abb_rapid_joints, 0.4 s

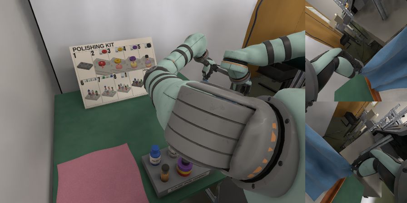R joints 109 16 -98 82 -138 119 -77, 490 17 139, 0 0 -100, 54 -84 0, 0, tips 15 38 102, 18 49 105, 3 43 104. L joints 70 34 -40 62 95 -76 -4, 657 113 140, 5 1 -100, -58 81 -2, 0, tips 9 -31 103, 17 -37 104, 3 -45 103. Torso joints 242. Base. Camera -118 295 532, 81 8 -58, 10 -99 0
T_ROB_R: MoveAbsJ [109.0,16.0,-97.6,81.7,-138.2,119.1,-76.7], vmax, fine, tool0;
T_ROB_R: g_MoveTo 0.0;
T_ROB_R: Set_thumb [14.6,37.7,102.0];
T_ROB_R: Set_index [18.2,48.7,104.9];
T_ROB_R: Set_middle [3.3,43.1,104.4];
T_ROB_L: MoveAbsJ [70.4,33.8,-39.8,62.2,94.7,-76.3,-3.5], vmax, fine, tool0;
T_ROB_L: g_MoveTo 0.0;
T_ROB_L: Set_thumb [9.1,-31.0,102.8];
T_ROB_L: Set_index [17.2,-37.1,103.6];
T_ROB_L: Set_middle [3.2,-44.8,103.1];
Set_torso [241.8];
Set_base [0.0,0.0,0.0];

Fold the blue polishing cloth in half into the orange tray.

T_ROB_R: MoveAbsJ [108.1,16.5,-98.1,81.9,-138.7,118.2,-76.3], vmax, fine, tool0;
T_ROB_R: Set_thumb [14.4,49.6,96.8];
T_ROB_R: Set_index [16.6,37.1,100.7];
T_ROB_R: Set_middle [4.0,39.0,102.5];
T_ROB_L: MoveAbsJ [70.5,32.4,-40.0,60.3,93.7,-75.1,-4.6], vmax, fine, tool0;
T_ROB_L: Set_thumb [14.8,-46.9,96.6];
T_ROB_L: Set_index [16.0,-26.2,98.1];
T_ROB_L: Set_middle [3.4,-43.0,102.3];
